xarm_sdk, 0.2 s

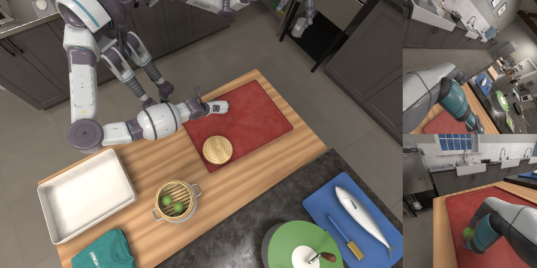R 637 15 24, -24 53 -81, 89 46 3, 17, tips 23 31 153, 23 82 155, 9 54 86. L 752 321 430, 31 -90 -32, -87 -40 29, 119, tips 21 14 152, 30 -130 154, 6 -130 154. Base. Camera 897 -517 996, -23 31 -92, 81 59 0
right.set_servo_cartesian([637.0, 14.9, 24.3, 177.6, -35.6, 118.6])
right.set_gripper_position(124)
right.move_thumb(22.8, 30.5, 152.9)
right.move_index(23.1, 82.3, 154.6)
right.move_middle(9.0, 54.2, 86.4)
left.set_servo_cartesian([751.9, 321.0, 429.9, 137.1, -64.4, -25.0])
left.set_gripper_position(850)
left.move_thumb(21.4, 13.5, 151.9)
left.move_index(29.9, -129.6, 153.6)
left.move_middle(5.8, -130.1, 154.5)
base.move(0.0, 0.0, 0.0)

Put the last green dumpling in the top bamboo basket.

right.set_servo_cartesian([637.2, 15.0, 25.0, 177.4, -35.6, 118.7])
right.set_gripper_position(12)
right.move_thumb(21.9, 38.6, 151.2)
right.move_index(24.0, 74.7, 152.9)
right.move_middle(9.0, 54.1, 83.8)
left.set_servo_cartesian([752.4, 321.0, 429.5, 137.1, -64.4, -25.0])
left.move_thumb(21.3, 13.5, 151.9)
base.move(0.0, -0.1, 0.0)
